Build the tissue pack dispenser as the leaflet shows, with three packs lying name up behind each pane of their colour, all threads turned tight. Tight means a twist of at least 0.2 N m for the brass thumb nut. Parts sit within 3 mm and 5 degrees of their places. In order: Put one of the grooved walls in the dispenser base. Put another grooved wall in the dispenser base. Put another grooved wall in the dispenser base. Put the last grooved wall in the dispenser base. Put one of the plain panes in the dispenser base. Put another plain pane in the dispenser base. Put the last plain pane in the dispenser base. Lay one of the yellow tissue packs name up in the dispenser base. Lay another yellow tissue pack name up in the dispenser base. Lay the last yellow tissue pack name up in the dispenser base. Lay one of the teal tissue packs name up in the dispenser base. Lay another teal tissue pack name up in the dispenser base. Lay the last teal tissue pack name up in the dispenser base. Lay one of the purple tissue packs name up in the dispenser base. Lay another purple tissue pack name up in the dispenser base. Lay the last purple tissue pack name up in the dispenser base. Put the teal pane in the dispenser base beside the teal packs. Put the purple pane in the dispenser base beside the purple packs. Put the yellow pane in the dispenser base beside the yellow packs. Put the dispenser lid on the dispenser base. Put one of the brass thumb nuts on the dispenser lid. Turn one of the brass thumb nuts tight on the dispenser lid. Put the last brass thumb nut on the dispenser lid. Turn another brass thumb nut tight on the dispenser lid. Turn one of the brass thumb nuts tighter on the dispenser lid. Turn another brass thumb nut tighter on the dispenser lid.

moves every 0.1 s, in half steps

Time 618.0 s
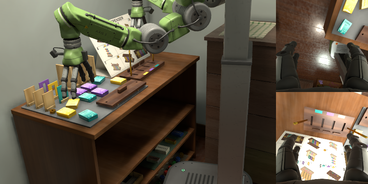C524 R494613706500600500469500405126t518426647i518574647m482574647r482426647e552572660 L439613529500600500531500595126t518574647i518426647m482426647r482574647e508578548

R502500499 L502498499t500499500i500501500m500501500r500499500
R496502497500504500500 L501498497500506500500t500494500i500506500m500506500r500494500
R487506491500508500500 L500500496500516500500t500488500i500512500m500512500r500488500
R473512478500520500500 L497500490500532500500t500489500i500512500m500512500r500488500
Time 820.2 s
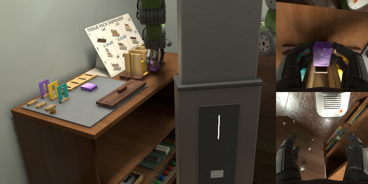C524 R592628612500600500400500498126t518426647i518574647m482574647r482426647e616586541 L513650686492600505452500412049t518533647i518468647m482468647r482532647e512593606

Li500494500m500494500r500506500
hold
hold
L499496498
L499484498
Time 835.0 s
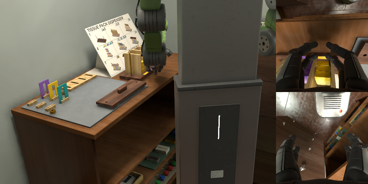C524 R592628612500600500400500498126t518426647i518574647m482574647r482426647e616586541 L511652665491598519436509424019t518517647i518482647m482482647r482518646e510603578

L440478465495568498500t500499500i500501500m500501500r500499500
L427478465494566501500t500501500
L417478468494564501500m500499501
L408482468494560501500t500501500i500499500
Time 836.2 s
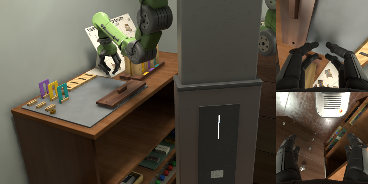C524 R592628612500600500400500498126t518426647i518574647m482574647r482426647e616586541 L454641644507599509403505524017t518516646i518484647m482483647r482517646e496598580

L396484458496526504500
L398482452496522506500
L403482448496516506500
L406482442496512506500
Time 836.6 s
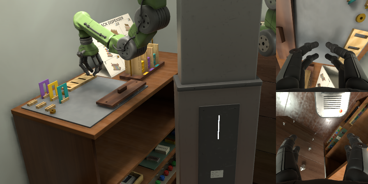C524 R592628612500600500400500498126t518426647i518574647m482574647r482426647e616586541 L435638636506600506408504538017t518517646i518484647m482483647r482517646e486594583

L410484435496508506500
L414488431496504506500
L415490428496504506500
L422498429494510505500
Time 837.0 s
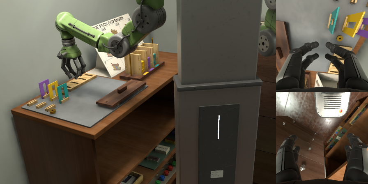C524 R592628612500600500400500498126t518426647i518574647m482574647r482426647e616586541 L414636620503600503410501543017t518517646i518484647m482483647r482517646e477590581

L429504435496516504500
L447508452498516505500
L465506470498512505500
L486504485
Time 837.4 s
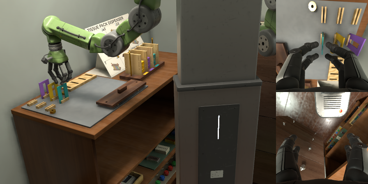C524 R592628612500600500400500498126t518426647i518574647m482574647r482426647e616586541 L402637609501600501415501553017t518517646i518484647m482483647r482517646e471589580

hold
hold
hold
L502498499500502500500
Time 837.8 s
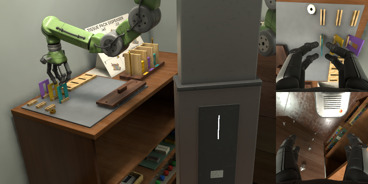C524 R592628612500600500400500498126t518426647i518574647m482574647r482426647e616586541 L401637609500600500415500553017t518517646i518484647m482483647r482517646e471589580

hold
L503504501500500500500
L503514501
L504522500
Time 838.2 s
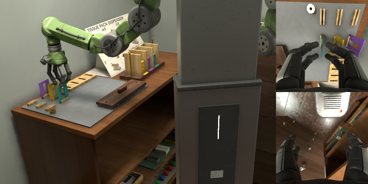C524 R592628612500600500400500498126t518426647i518574647m482574647r482426647e616586541 L401639609500600500416500554017t518517646i518484647m482483647r482517646e471589580

L504526500
L505520502
hold
L502500499
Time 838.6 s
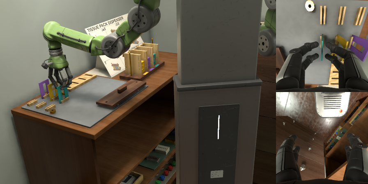C524 R592628612500600500400500498126t518426647i518574647m482574647r482426647e616586541 L402643609500600500416500554017t518517646i518484647m482483647r482517646e472590580

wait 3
Lt500498500i500503500m500503500r500498500
Lt500496500i500505500m500505500r500496500
Lt500496500m500505500r500496500
Lt500496500i500505500m500505500r500495500
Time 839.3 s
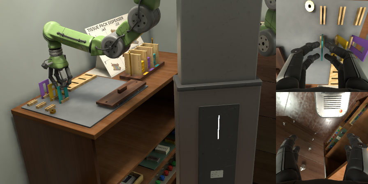C524 R592628612500600500400500498126t518426647i518574647m482574647r482426647e616586541 L402643609500600500416500554010t518513646i518487647m482487647r482514646e472590579

Lt500496500i500505500m500505500r500495500
Lt500496500i500505500m500505500r500495500
Lt500496500i500505500m500506500r500495500
Lt500498500i500502500m500502500r500495500
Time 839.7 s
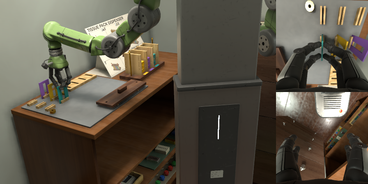C524 R592628612500600500400500498126t518426647i518574647m482574647r482426647e616586541 L402643609500600500416500554002t518509647i518492647m482492648r482509647e472590579

Lt500494497i500511495m500511495r500490495
Lt500486493i500521488m500521488r500480489
L502496499t500481489i500529482m500530481r500472482
L502484499m500528483r500473484
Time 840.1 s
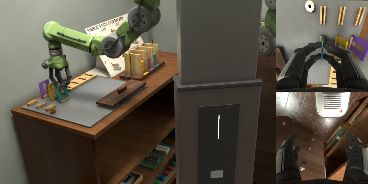C524 R592628612500600500400500498126t518426647i518574647m482574647r482426647e616586541 L402643609500600500416500554000t518508646i518493646m482493646r482508646e472590579

L503468501i500527484
L513448509
L530436521
L553436539
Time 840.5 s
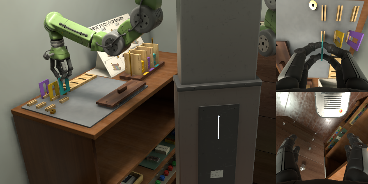C524 R592628612500600500400500498126t518426647i518574647m482574647r482426647e616586541 L405632612500600500416500554000t518507645i518493646m482493646r482507646e473588580

L571444552
L580454563
L582460566500502500500
L583466568
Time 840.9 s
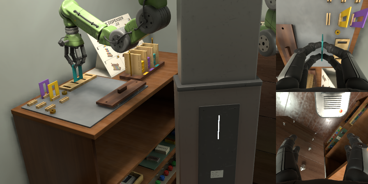C524 R592628612500600500400500498126t518426647i518574647m482574647r482426647e616586541 L421623626499600500416499554000t518507645i518493646m482493646r482507646e480586583

L584468570499502498500
L584470570
L584470570501504497500
L582472571
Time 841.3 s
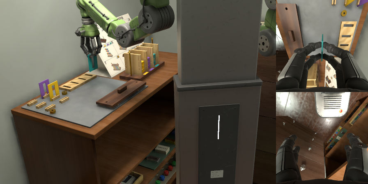C524 R592628612500600500400500498126t518426647i518574647m482574647r482426647e616586541 L436617639499600500417500555000t518507645i518493646m482493646r482507646e486583587

L580472572502504499500
L580472572
L580472572501504497500
L580474572
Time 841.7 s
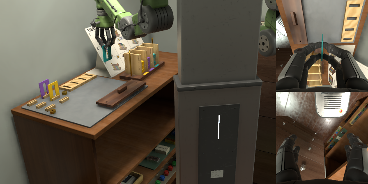C524 R592628612500600500400500498126t518426647i518574647m482574647r482426647e616586541 L455611656500600500418500558000t518507645i518493646m482493646r482507646e491577593

L580476572
L580476572
L582476571
L582478571
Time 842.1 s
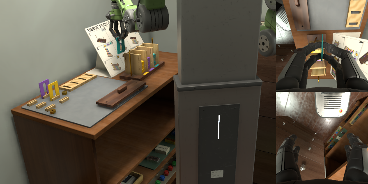C524 R592628612500600500400500498126t518426647i518574647m482574647r482426647e616586541 L472607672500600499418500558000t518507645i518493646m482493646r482507646e494572603

L584480570
L585482567502498499500
L587484566502496499500
L587486566502494499500
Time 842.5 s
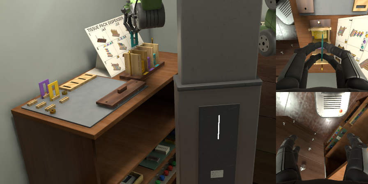C524 R592628612500600500400500498126t518426647i518574647m482574647r482426647e616586541 L490603687500600499417501556000t518507645i518493646m482493646r482507646e500569614

L587488566503494501500
L588494564503494501500
L587498562502494499500
L575508552502494499500
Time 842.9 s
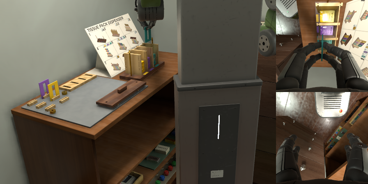C524 R592628612500600500400500498126t518426647i518574647m482574647r482426647e616586541 L508603701500600499415500553000t518507645i518493646m482493646r482507646e507566627

L555516539502494499500
L530526521
L510526506
L498518496
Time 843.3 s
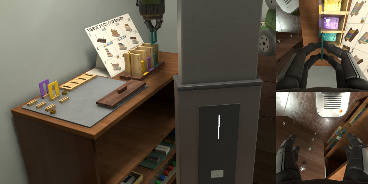C524 R593628612500600500400500498126t518426647i518574647m482574647r482426647e616586541 L514608705500600499414500551000t518507645i518493646m482493646r482507646e511567632

hold
hold
hold
hold
L499498498
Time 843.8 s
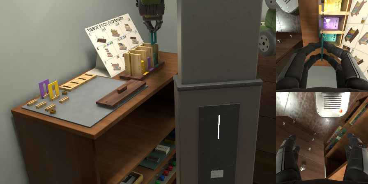C524 R592628612500600500400500498126t518426647i518574647m482574647r482426647e616586541 L514608705500600500414500551000t518507645i518493646m482493646r482507646e511568631

hold
L498496496
hold
L498498496
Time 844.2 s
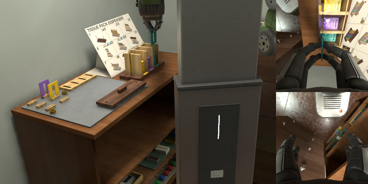C524 R592628612500600500400500498126t518426647i518574647m482574647r482426647e616586541 L514608705500600500414500551000t518507645i518493646m482493646r482507646e511568631

hold
hold
L498502496
L496506493501500497500
L496506493
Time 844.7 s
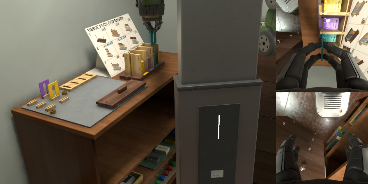C524 R592628612500600500400500498126t518426647i518574647m482574647r482426647e616586541 L513609704501600500414501551000t518507645i518493646m482493646r482507646e511568630

L498506496
L499506498
L501508497
L501508497
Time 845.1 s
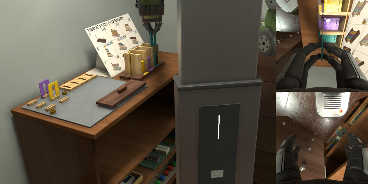C524 R592628612500600500400500498126t518426647i518574647m482574647r482426647e616586541 L513611704501600500414501551000t518507645i518493646m482493646r482507646e510569630

L501510497
L499506498
hold
hold
hold
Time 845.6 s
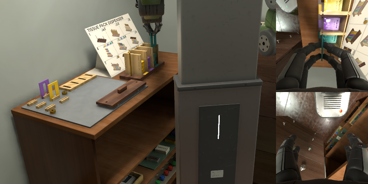C524 R592628612500600500400500498126t518426647i518574647m482574647r482426647e616586541 L513612704501600500414501551000t518507645i518493646m482493646r482507646e510570630

L501510497
L501526497
L499548498
L499564498
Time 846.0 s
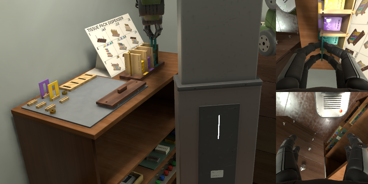C524 R592628612500600500400500498126t518426647i518574647m482574647r482426647e616586541 L513620704501600500414501551000t518507645i518493646m482493646r482507646e510572629

L498568496
L501562497
L501546497
L501530497
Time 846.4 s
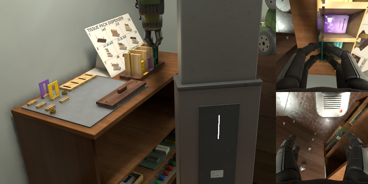C524 R592628612500600500400500498126t518426647i518574647m482574647r482426647e616586541 L513631704501600500414501551000t518507645i518493646m482494646r482507646e510576628

L499512498
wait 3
Lt500487494i500521489m500522488r500479489
Lt500496498i500507497m500508497r500493497
Lt500501500i500499500m500499500r500501500
Lt500501500i500499500m500499500r500501500
Lt500501500i500498500m500498500r500501500
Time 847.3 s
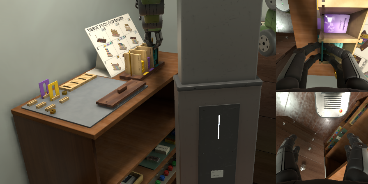C524 R592628612500600500400500498126t518426647i518574647m482574647r482426647e616586541 L513632704501600500414501551003t518510646i518491646m482491647r482510646e510576627

Lt500502500i500498500m500498500r500502500
Lt500506500i500493500m500493500r500506500
Lt500507500i500493500m500493500r500506500
Lt500504500
hold
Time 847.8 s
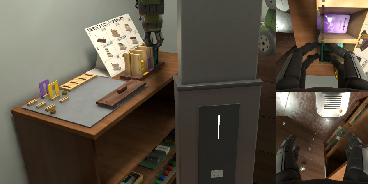C524 R592628612500600500400500498126t518426647i518574647m482574647r482426647e616586541 L513633704501600500414501551015t518516646i518485646m482485647r482515646e510576627

L499496498
L499484498t500500501r500501500
L498470496
L488458490
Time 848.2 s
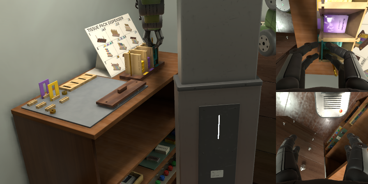C524 R592628612500600500400500498126t518426647i518574647m482574647r482426647e616586541 L513630704501600500414501551016t518516647i518484647m482484647r482516646e510576627

L471454481499502498500
L442462469500504500500
L417474454498506501500
L404488445498506501500
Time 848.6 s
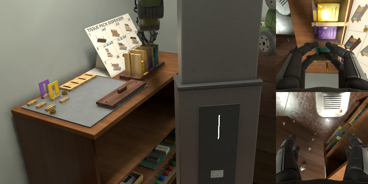C524 R593629612500600500400500498126t518426647i518574647m482574647r482426647e616586541 L505623700501600501415501552016t518516647i518484647m482484647r482517647e505578623

L401494444498506501500
L401500444498506501500
L399502445
L401506444498504501500
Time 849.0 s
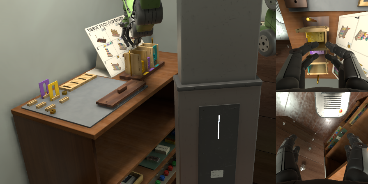C524 R592628612500600500400500498126t518426647i518574647m482574647r482426647e616586541 L482622687501600500417501556016t518516647i518484647m482484647r482517647e497582615

L403506443498504501500
L403508443
L402508442501502502500
L403508443
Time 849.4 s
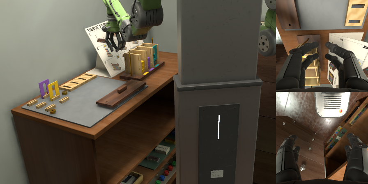C524 R592628612500600500400500498126t518426647i518574647m482574647r482426647e616586541 L461624675501600500418501558016t518516647i518484647m482484647r482517647e489584608

L404508443
L404510443
L404510443498498501500
L404510443
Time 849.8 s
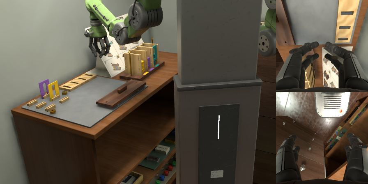C524 R592628612500600500400500498126t518426647i518574647m482574647r482426647e616586541 L440626663501600500418501558016t518516647i518484647m482484647r482517647e482584602

L404510443499496503500
L406512442
L407512443501496502500
L407510443
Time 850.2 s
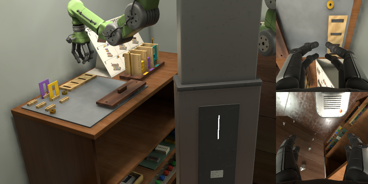C524 R592628612500600500400500498126t518426647i518574647m482574647r482426647e616586541 L420629651501600500417501556016t518516647i518484647m482484647r482517647e473583599

L404512443
L404512443499498503500
L406512442499496503500
L406514442
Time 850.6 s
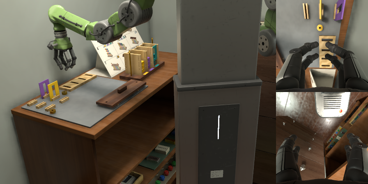C524 R592628612500600500400500498126t518426647i518574647m482574647r482426647e616586541 L402631641501600500416501555016t518516647i518484647m482484647r482517647e462580596

L409516443501498502500
L412516445
L421516450
L441514462
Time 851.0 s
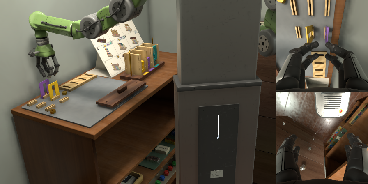C524 R592628612500600500400500498126t518426647i518574647m482574647r482426647e616586541 L381636628501600500416501554016t518516647i518484647m482484647r482517647e450572594

L462508474
L483502488
hold
hold
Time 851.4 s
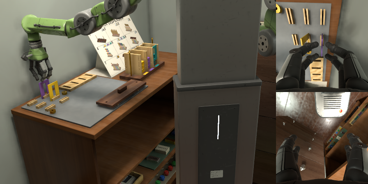C524 R592628612500600500400500498126t518426647i518574647m482574647r482426647e616586541 L376637625501600500416501554016t518516647i518484647m482484647r482517647e446568593

hold
hold
hold
L504498498
hold
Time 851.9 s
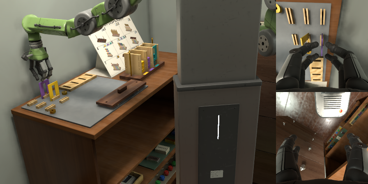C524 R592628612500600500400500498126t518426647i518574647m482574647r482426647e616586541 L376637625500600500416500554016t518516647i518484647m482484647r482517647e446568593

hold
hold
L504510498
L504520500
L504526500
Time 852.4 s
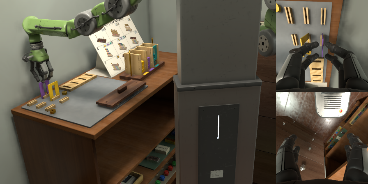C524 R592628612500600500400500498126t518426647i518574647m482574647r482426647e616586541 L376640625501600500416501554016t518516647i518484647m482484647r482517647e446569593

L503522501501498502500
L504516498
hold
hold
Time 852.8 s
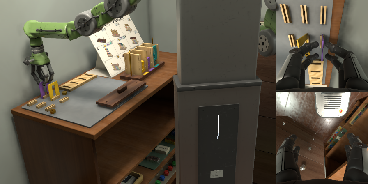C524 R592628612500600500400500498126t518426647i518574647m482574647r482426647e616586541 L376643625500600500415500553016t518516647i518484647m482484647r482517647e446569593

hold
Lt500496500i500503500m500504500r500497500
Lt500494500i500505500m500506500r500495500
Lt500494500
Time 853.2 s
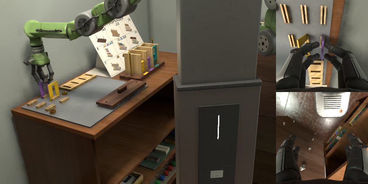C524 R592628612500600500400500498126t518426647i518574647m482574647r482426647e616586541 L376643625500600500415500553009t518512647i518487647m482487647r482514647e446569593

Lt500494500i500505500m500506500r500495500
Lt500494500i500505500m500506500r500495500
Lt500495500i500505500m500506500r500495500
Lt500499499i500505500m500501499r500495500
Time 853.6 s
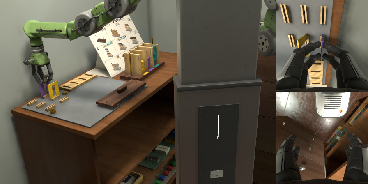C524 R592628612500600500400500498126t518426647i518574647m482574647r482426647e616586541 L376643625500600500415500553001t518508648i518491647m482491648r482509647e446569593

Lt500496498i500502499m500504498r500499499
L502498499t500489495i500512494m500515493r500489494
Lt500481491i500522488m500525487r500479488
L502494499t500477488i500529483m500531482r500472484
L502482499
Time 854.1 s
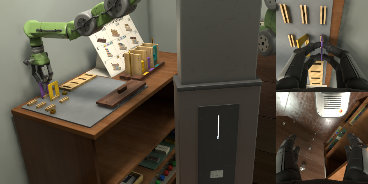C524 R592628612500600500400500498126t518426647i518574647m482574647r482426647e616586541 L376643625500600500415500553000t518506647i518492646m482493647r482507646e446569593

L506464499500500500500t500479488r500474485
L521444505m500530482
L541434515
L570440528
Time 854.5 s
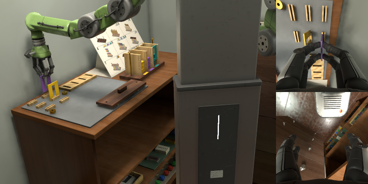C524 R592628612500600500400500498126t518426647i518574647m482574647r482426647e616586541 L380633627500600500415499553000t518505647i518492646m482493647r482507646e450572593

L591450540
L601460546499498498500
L603464549
L603468549
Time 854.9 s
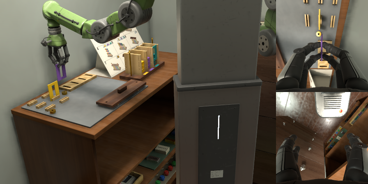C524 R592628612500600500400500498126t518426647i518574647m482574647r482426647e616586541 L399624636499600500415499552000t518505647i518492646m482493647r482507646e463579594

L604470551
L604472551
L603474554499498498500
L602472557
